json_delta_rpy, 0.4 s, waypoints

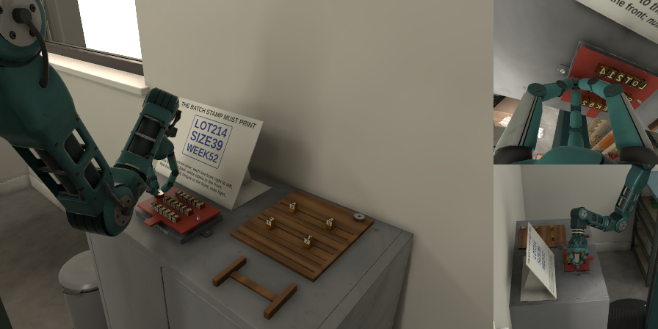R 350 305 960, 0 -1 -100, 10 -100 1, 13, tips 0 -14 152, 13 7 152, -13 7 153. Base. Camera 89 -520 1426, 49 76 -43, 84 -54 0

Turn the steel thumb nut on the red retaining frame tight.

{"arm": {"position": {"x": 0.0, "y": 0.6, "z": 0.6}, "rotation": {"roll": 0.6, "pitch": 0.0, "yaw": 35.7}, "grip": 0.09, "thumb": {"thumb_x": 0.0, "thumb_y": -1.2, "thumb_z": -0.2}, "index": {"index_x": -0.4, "index_y": 0.4, "index_z": 0.0}, "middle": {"middle_x": -0.9, "middle_y": 0.7, "middle_z": 0.5}}, "base": {"forward": -0.2, "left": 0.0, "turn_left": 0.0}}
